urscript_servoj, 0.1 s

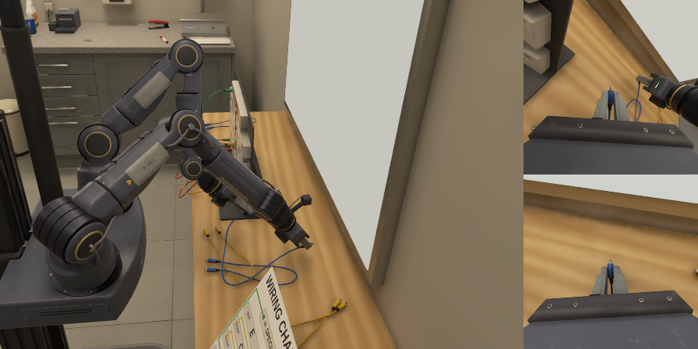R joints -47 84 -46 78 -84 -16 111, 642 47 63, 57 19 -80, 31 -95 0, 11. L joints 4 47 3 133 9 -50 14, 479 157 118, 75 -10 -65, 35 -78 52, 10. Torso joints 582. Base. Camera 325 -1015 950, 14 85 -51, 99 -14 4
servoj([-0.8157, 1.4578, -0.8036, 1.3591, -1.4588, -0.2765, 1.9384]) # right
rq_move(230) # right
servoj([0.0709, 0.8197, 0.0509, 2.3179, 0.1620, -0.8715, 0.2490]) # left
rq_move(231) # left
set_torso([0.582])
set_base([0.000, 0.000, 0.0000])

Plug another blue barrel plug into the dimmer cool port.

servoj([-0.8735, 1.3403, -0.8390, 1.4922, -1.4821, -0.3103, 1.9173]) # right
rq_move(255) # right
servoj([0.0088, 0.7214, 0.0622, 2.3647, 0.2503, -0.8245, 0.2282]) # left
rq_move(255) # left
set_base([0.000, 0.000, -0.0002])
